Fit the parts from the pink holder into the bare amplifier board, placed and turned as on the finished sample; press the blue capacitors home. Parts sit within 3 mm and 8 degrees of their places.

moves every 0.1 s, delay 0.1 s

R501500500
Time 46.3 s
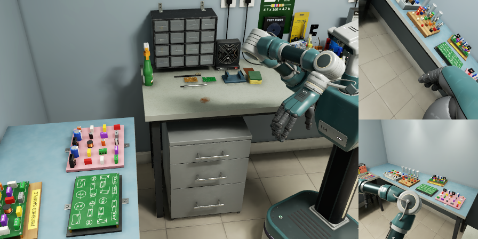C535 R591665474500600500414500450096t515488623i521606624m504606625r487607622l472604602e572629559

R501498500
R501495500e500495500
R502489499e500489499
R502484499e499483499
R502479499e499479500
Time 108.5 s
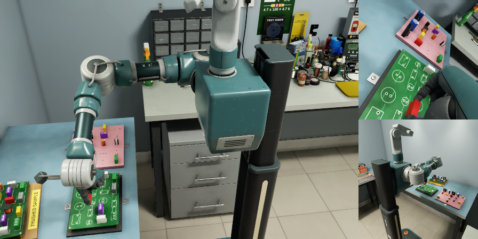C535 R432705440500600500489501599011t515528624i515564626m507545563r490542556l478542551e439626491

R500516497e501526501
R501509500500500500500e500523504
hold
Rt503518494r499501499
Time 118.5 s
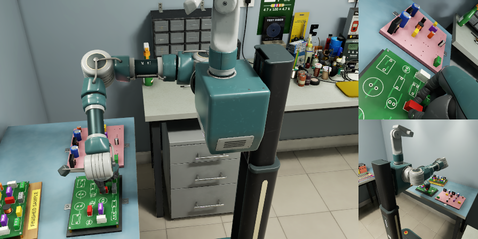C535 R438713460498600501488498599000t515537624i516559625m507545563r490542556l478541551e437627504

Rt501509497i501491497
Rt500501500i500499500
Rt500499500i500501500
Rt500498500i500501500
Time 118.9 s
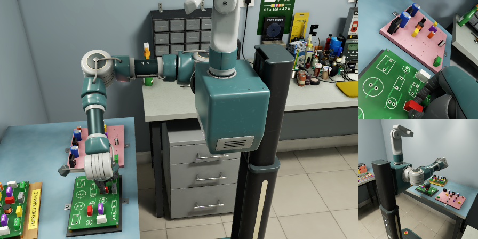C535 R438713460498600501488498599002t515535624i516560625m507545563r490542556l478541551e437626504

Rt500498500i500502500
Rt500498500
Ri500502500
Rt500497500m500500502r500499502l500499502
Rm500500504r500499506l500499503
Rm500499504r500499506l501497504
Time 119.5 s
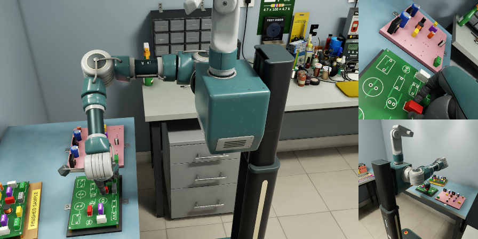C535 R438713460498600501488498599006t515532624i516563625m507545564r490541557l478541552e437626504

R501497500t500499500i499500500m500499507r500499503l501499505
R502490500m500500504r500500502
R501483501t500498500i499502500m500501504r500500502l500500503
R500480505m500500502r500500502
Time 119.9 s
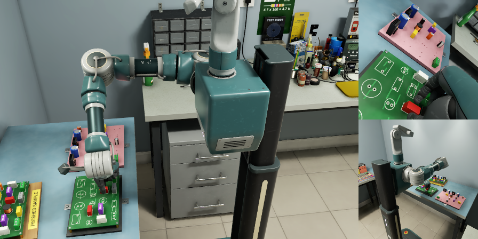C535 R438710461498600501488498599008t515531624i515564625m507544571r490540563l479539558e437624505

R497484517i500501500m499500502r500500502l500500502
R494491535m499500502r500500502
R491497553500499500500m500500502
R489499566
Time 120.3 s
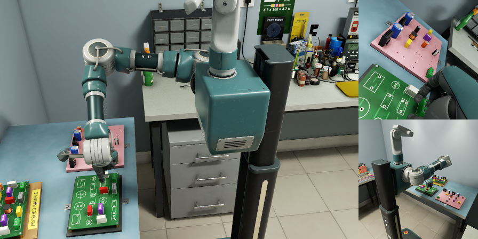C535 R436706470498600501488498599010t515529624i515565625m506544573r490540565l478539560e437621512

R487500573500499499500
R487500576e520488570
R487500576e526489568
R487499575500499500500e532492566
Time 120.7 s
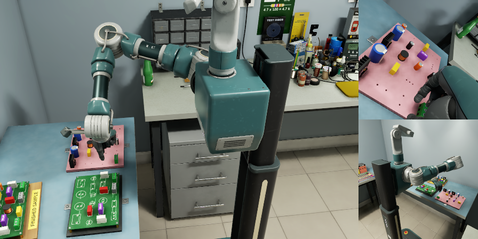C535 R430706503499600500487500599010t515529624i515565625m507544574r490540566l478539560e445615545

R488499574e538505566
R488499572e545517567
R490502565501500500500e543520555
R492507550e533520537
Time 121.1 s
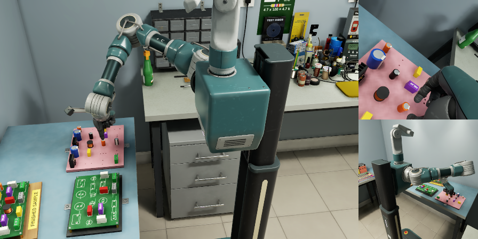C535 R424706532500600499486501599010t515529624i515565625m507544574r490540566l478539560e461620571

R495511531e520516521
R498513514
R500510504
R501505499
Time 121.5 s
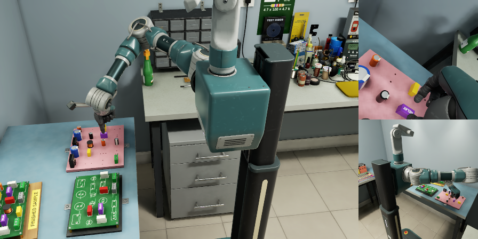C535 R423711540500600500486500599010t515529624i515565625m507544574r490540566l478539560e466624576

hold
R501500499
hold
hold
R501503499500499500500
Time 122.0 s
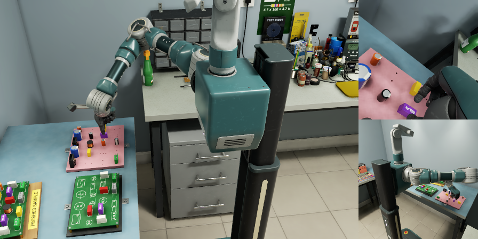C535 R423711540500600500486500599010t515529624i515565625m507544574r490540566l478539560e466625576

R501508499499499500500
R501510499
R501510499t501502500i500498500e500508501
R501507499t500505500i500496500e500508500
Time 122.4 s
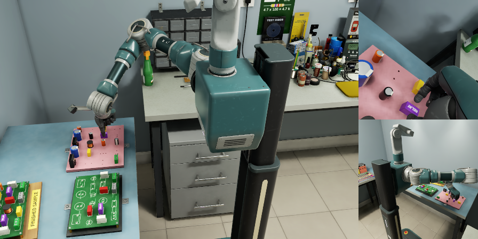C535 R423714540500600499485501599010t515529624i515565625m507544574r490540566l478539560e465626576

R501505500i500496500
Rt500505500i500495500
Rt500504500i500495500
Rt501500500i500495500
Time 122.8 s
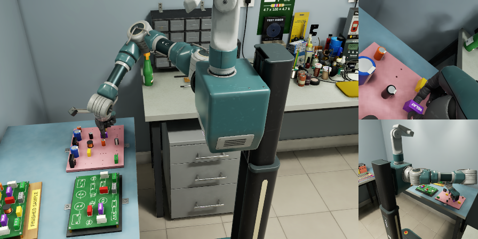C535 R422716540500600499485501599003t515534625i515560626m507544574r490540566l478539560e465628575

Rt501505498i501495498
Rt501512496i502489496m500500497r500500497l501500497
R501496499t502519493i503485493
R501487498m500500497r500500497
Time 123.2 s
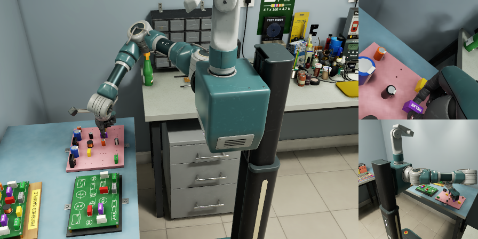C535 R422716540500600499485501599001t515535624i516558625m507544573r490540564l479539558e465628576

R502477496500499500500i503485494m500500497r500500497l501500498
R502468493500497500500i502484494m500500497l500500498
R504469484500491500500m500500497r500500497l500500498
R506477468501481500500t502516495m500500497r500500497l500500498
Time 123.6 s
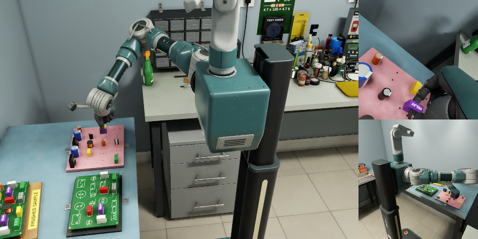C535 R423709539500600499483501599000t515536624i517559625m507544569r490540561l479539556e467625577

R508488452501471500500
R509495440501464500500m500500497r500501497l500501498e478493479
R511499434501460501500e474493473
R512500432500458501500t502516494m500500497l500501498
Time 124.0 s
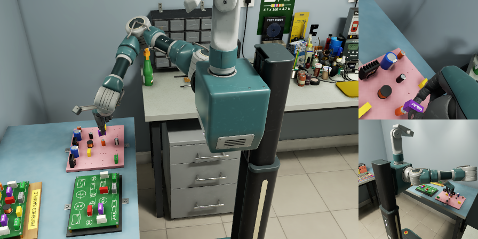C535 R426702523500600500450500587000t515536624i516559625m507544566r491540558l479540553e462622572

R513500432500458501500
R512499432500459501500m500501498r499501499l500501499
R512500433500459501500
R512500435500460500500e481494467
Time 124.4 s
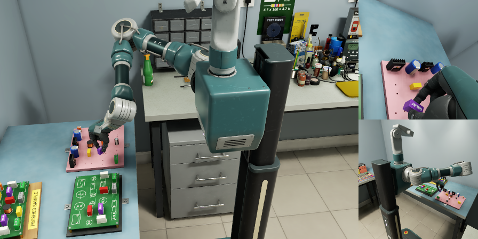C535 R431702496498600501411498545000t515536624i516559625m507545563r490541557l478541551e451620559

R511503443499464500500
R508509456499473501500
R505516472499482501500
R502518486
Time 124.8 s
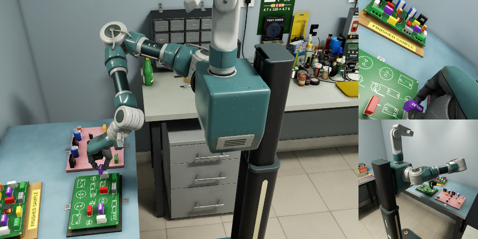C535 R435704473497600500400497497001t515536624i516559625m507545563r490542556l478541551e444619546

R501515495500497500500
R501509499
hold
hold
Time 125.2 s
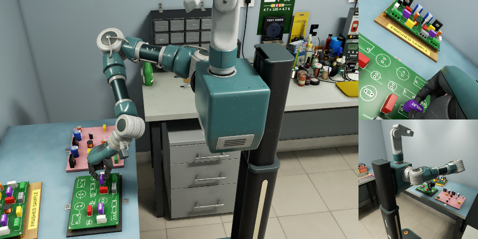C535 R435710469497600499401497489001t515536624i516559625m507545563r490542556l478541551e443623543

hold
R501499500499500500500
R502500500498499500500
R502502500498499500500
R502505500499499500500
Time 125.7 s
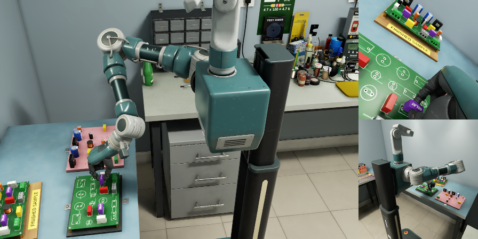C535 R436710470497600498401497489001t515536624i516559625m507545563r490542556l478541551e443624544

R501506499
R501506499
R501505499
hold
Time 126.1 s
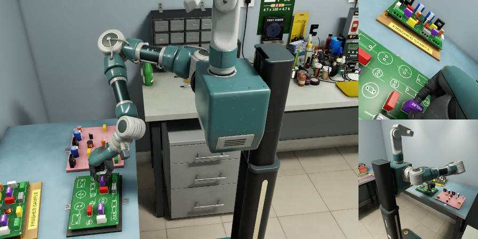C535 R436712470497600497401497488001t515536624i516559625m507545563r490542556l478541551e443625545

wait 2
Rt501509497i502490497r500501500
Rt500502500i500498500r500501500
Rt500499500i500501500r500499500
Rt500499500i500501500r500499500
Rt500498499i500502499
Rt500498500i499502500
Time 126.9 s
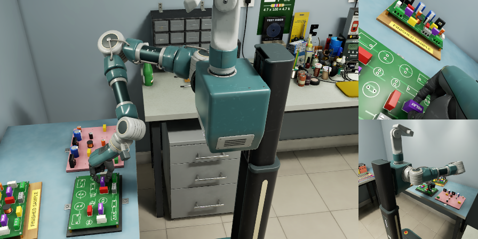C535 R436713470497600497401497488003t515534624i516561626m507545563r490541556l478541551e443626545

Rt500497500i499503500
Rt500497500m500500502r500500502l500499501
R501497499i500501500m500498504r500499504
R502491499t500498500m500498508r500499503l501498505
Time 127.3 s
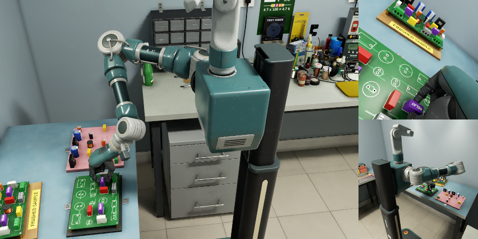C535 R436713470497600497401497488008t515531624i515564625m507545564r490541557l478541552e443626545

R501484501t500495501i500504500m500499504r500499506l501499504
R499481504500502500500t501493501i500506500m500500502
R495484513500506500500m499500502r500500504l500500502
R489491528500511500500t500496500r500500502
